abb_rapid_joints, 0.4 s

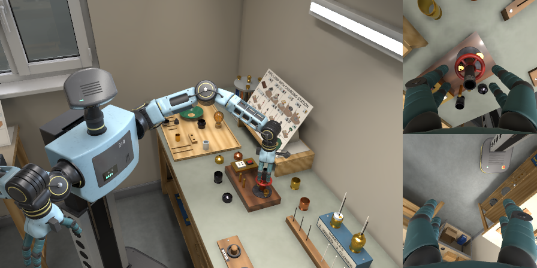R joints 37 134 -9 116 -43 102 103, 271 -389 424, 0 0 -100, 0 100 0, 112, tips 19 -66 131, 19 66 131, -19 66 131, -19 -66 131. L joints -60 137 29 64 -51 68 -75, 557 431 160, 1 0 -100, 24 -97 0, 75, tips 19 46 131, 19 -45 131, -19 -45 131, -19 45 131. Torso joints 766. Base. Camera 867 -658 1175, -41 69 -59, 86 51 0
T_ROB_R: MoveAbsJ [37.3,133.6,-8.9,116.2,-42.7,102.4,103.2], vmax, fine, tool0;
T_ROB_R: g_MoveTo 111.7;
T_ROB_R: Set_thumb [18.6,-65.9,131.2];
T_ROB_R: Set_index [18.6,65.7,131.2];
T_ROB_R: Set_middle [-18.6,65.7,131.2];
T_ROB_R: Set_ring [-18.6,-65.7,131.2];
T_ROB_L: MoveAbsJ [-60.0,136.7,29.1,64.0,-50.9,67.6,-75.3], vmax, fine, tool0;
T_ROB_L: g_MoveTo 74.5;
T_ROB_L: Set_thumb [18.9,45.6,130.6];
T_ROB_L: Set_index [18.6,-45.1,131.2];
T_ROB_L: Set_middle [-18.6,-45.2,131.3];
T_ROB_L: Set_ring [-18.6,45.3,131.3];
Set_torso [766.4];
Set_base [0.0,0.0,0.0];

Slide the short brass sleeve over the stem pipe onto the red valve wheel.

T_ROB_R: MoveAbsJ [37.2,133.6,-8.9,116.1,-42.7,102.4,103.2], vmax, fine, tool0;
T_ROB_L: MoveAbsJ [-55.0,137.2,29.0,63.1,-50.3,73.3,-75.8], vmax, fine, tool0;
T_ROB_L: g_MoveTo 75.0;
T_ROB_L: Set_thumb [18.9,45.9,130.5];
T_ROB_L: Set_index [18.6,-45.5,131.1];
T_ROB_L: Set_middle [-18.6,-45.5,131.3];
T_ROB_L: Set_ring [-18.6,46.2,131.2];
Set_base [0.1,-0.1,0.0];
